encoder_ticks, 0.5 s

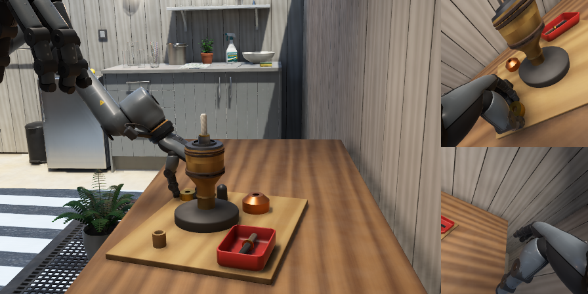R joints 100 50 -55 97 -104 99 -114, 505 10 352, 0 0 -100, 100 0 0, 96, tips 17 -13 122, 29 106 123, 6 107 125, -18 107 121. L joints 77 134 -126 129 32 -18 69, 366 525 28, 0 -1 -100, -95 -31 0, 31, tips 16 -21 124, 26 -69 125, 6 -68 125, -14 -64 121. Torso joints 640. Base. Camera 914 -341 398, -45 85 -25, 89 46 -2
3185,2618,1418,3153,863,3169,747,96,17,-13,122,29,106,123,6,107,125,-18,107,121,2924,3577,613,3521,2407,1838,2838,31,16,-21,124,26,-69,125,6,-68,125,-14,-64,121,640,0,0,2048

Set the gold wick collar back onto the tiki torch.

3185,2621,1419,3156,864,3169,747,96,17,-13,122,29,106,124,6,107,125,-18,107,121,2885,3615,700,3573,2483,1774,2830,14,18,-33,121,25,-61,123,6,-64,124,-14,-63,121,640,0,0,2048
